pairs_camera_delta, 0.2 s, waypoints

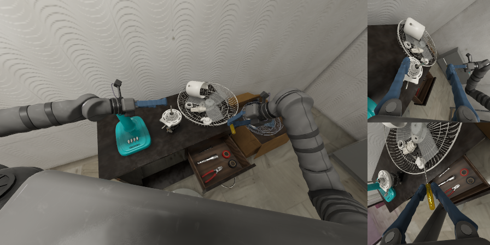R 241 3 608, -40 26 88, 90 32 31, 14. L -121 -90 578, 80 -15 58, 59 2 -81, 105. Camera 942, 0 -58 -81

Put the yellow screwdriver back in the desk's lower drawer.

R: position x=+10 y=+20 z=+2 rotation rx=+1.7 ry=+1.1 rz=-7.5 grip=-13 | L: position x=-6 y=+17 z=+9 rotation rx=+6.4 ry=-0.3 rz=+1.6
